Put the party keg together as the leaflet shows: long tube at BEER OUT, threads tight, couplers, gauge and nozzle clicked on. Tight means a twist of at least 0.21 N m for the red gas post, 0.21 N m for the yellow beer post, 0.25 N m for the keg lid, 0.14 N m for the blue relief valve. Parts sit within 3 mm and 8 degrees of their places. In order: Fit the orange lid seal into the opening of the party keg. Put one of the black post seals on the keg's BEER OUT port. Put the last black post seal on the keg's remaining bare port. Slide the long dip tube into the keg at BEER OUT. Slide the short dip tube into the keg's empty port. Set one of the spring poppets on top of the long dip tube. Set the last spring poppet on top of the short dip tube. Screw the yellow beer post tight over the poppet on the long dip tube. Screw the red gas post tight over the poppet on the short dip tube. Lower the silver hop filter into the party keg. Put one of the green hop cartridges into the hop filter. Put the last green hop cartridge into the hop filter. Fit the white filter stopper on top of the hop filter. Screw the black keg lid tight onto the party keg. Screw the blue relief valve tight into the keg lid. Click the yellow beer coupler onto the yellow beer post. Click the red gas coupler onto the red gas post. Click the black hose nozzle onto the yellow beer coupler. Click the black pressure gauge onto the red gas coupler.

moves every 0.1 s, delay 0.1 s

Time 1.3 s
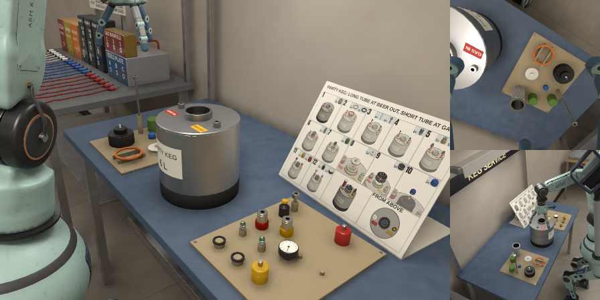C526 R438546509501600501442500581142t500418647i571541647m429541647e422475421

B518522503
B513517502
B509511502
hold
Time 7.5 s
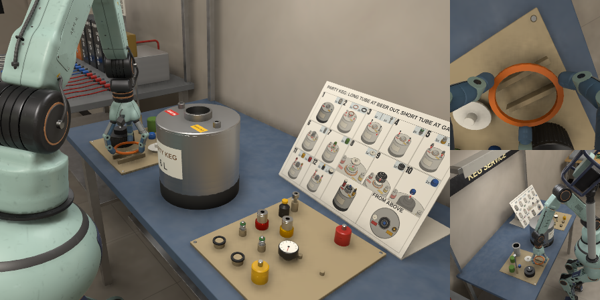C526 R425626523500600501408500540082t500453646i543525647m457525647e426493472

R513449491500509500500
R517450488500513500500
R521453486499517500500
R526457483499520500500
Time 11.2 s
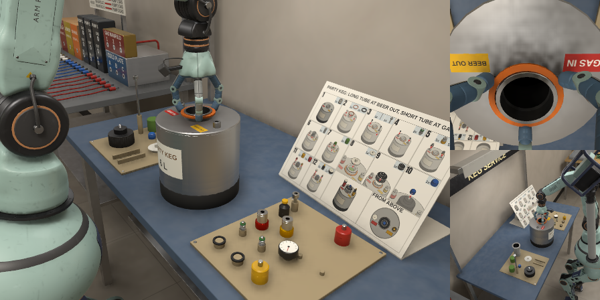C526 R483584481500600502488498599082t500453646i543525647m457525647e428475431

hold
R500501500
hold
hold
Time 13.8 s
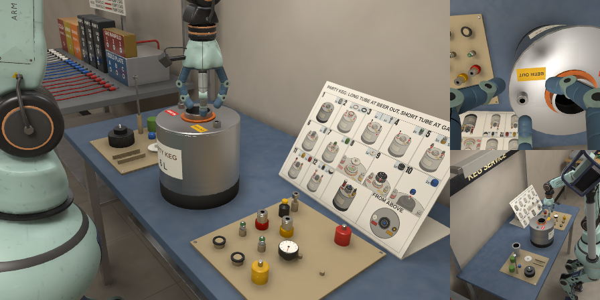C526 R488574458500600502497498600051t500467646i529517647m471517647e419472424

R511517451499514500500t500504500i496498500m504497500
R511523453499516500500t500506499i492495498m508495498
R510530456499517500500t500513496i483490493m517490493
R509534461499516500500t500503500i495497499m505497499
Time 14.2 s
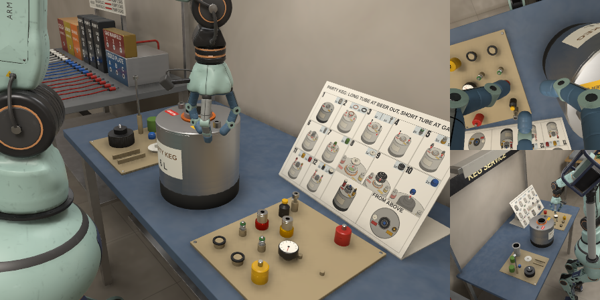C526 R494582437500600502518498598037t500473646i522513645m477513645e420473425

R507540465498515500500t500496501i505503502m495503502
R506545470498514500500t500493503
R505548477499512499500
R503550483499510499500
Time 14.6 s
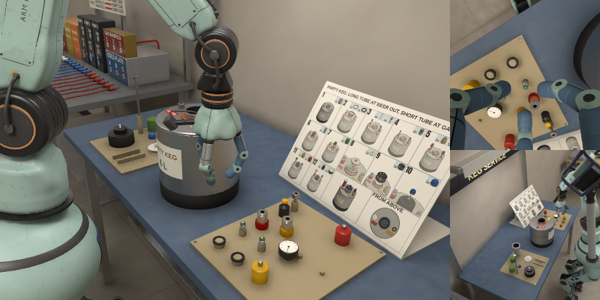C526 R497600423500600502539499592037t500473646i523513646m477513646e433475426

R502549489499507499500
R501546494499504500500
R500533498500502500500
R499520499
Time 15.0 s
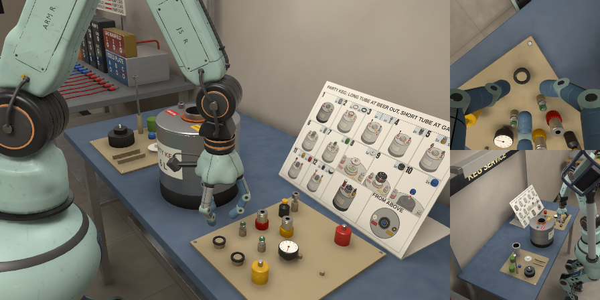C526 R498620419500600501547499588040t500472647i524514646m476514646e452482425

R499509500
R500503500
hold
hold
R500503500500496500500
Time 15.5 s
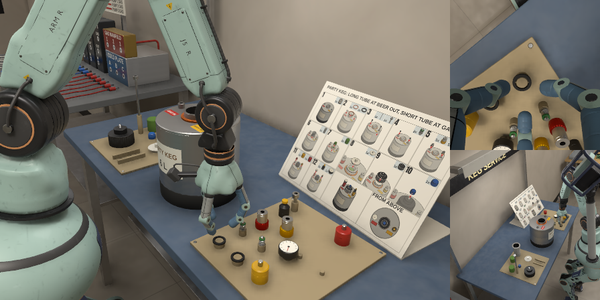C526 R498624418500600501548499588040t500472647i524514646m476514646e456485425

R500507499500491500500
R500512497500485499500
R500514496500480499500
R499514497499486500500
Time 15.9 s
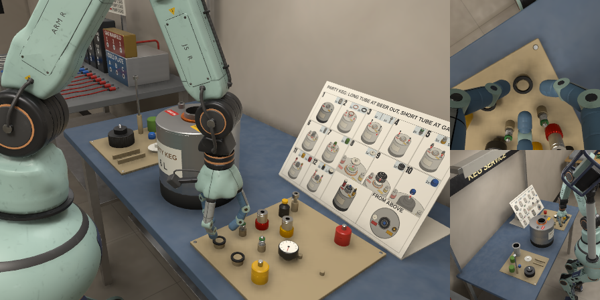C526 R498627418501600501536498593040t500472647i524514646m476514646e459487424

R500513499
R500511500500499500500
R500508500
R500505500
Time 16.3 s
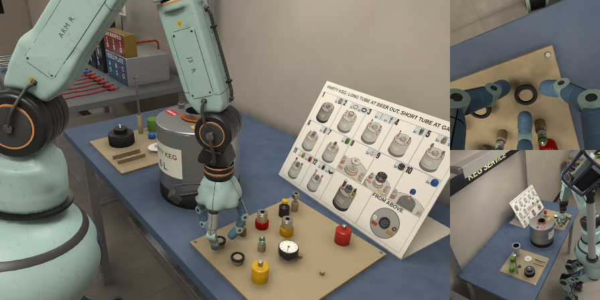C526 R498633417500600501523499597040t500472647i524514646m476514646e464490424

hold
R500500500
hold
Rt500509500i495497501m505497501
hold
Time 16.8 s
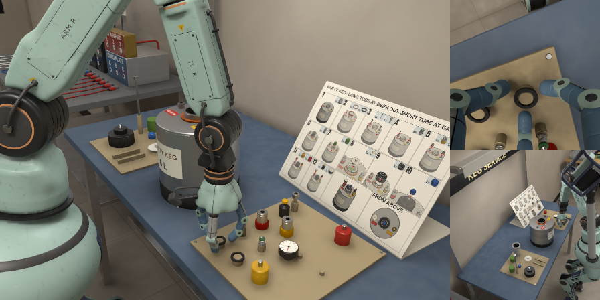C526 R498634417500600501523499597038t500474647i524513647m476514647e465491424

Ri495497501m505497501
Ri495497500m505497500
Rm504498499
Ri496498499m505498499
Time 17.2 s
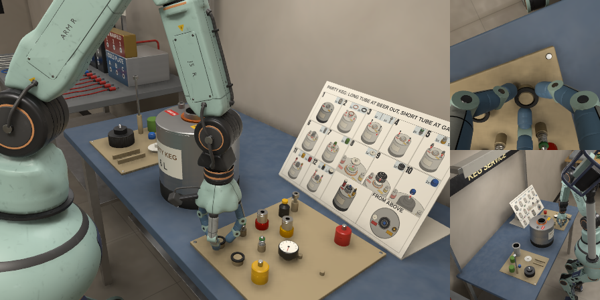C526 R498634417500600501523499597026t500481647i519511648m481511648e465491424

Ri494497498m506497498
Rt500501499i493497497m508496497
Rt500502499m510496496
Rt500503498i492498496
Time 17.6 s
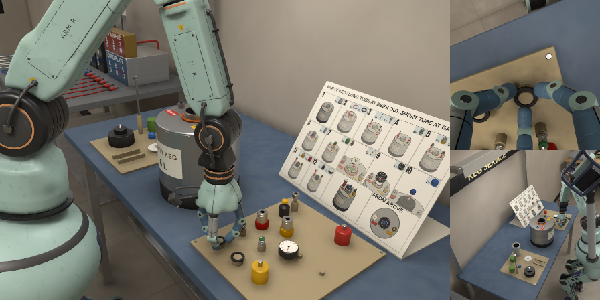C526 R498634417500600501523499597025t500480647i518510647m482510647e465491424

Rm511496495
hold
hold
R499495500
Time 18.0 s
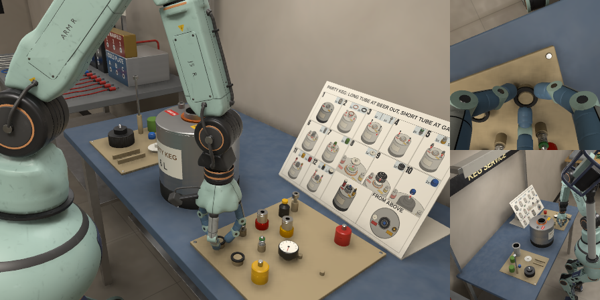C526 R498634417500600501523499597024t500480646i518510647m483510647e465491424

R499488500
R499478501
R500468502t500500501i501498501m495501502
R501460506500498500500t500501502i502498502m493501503
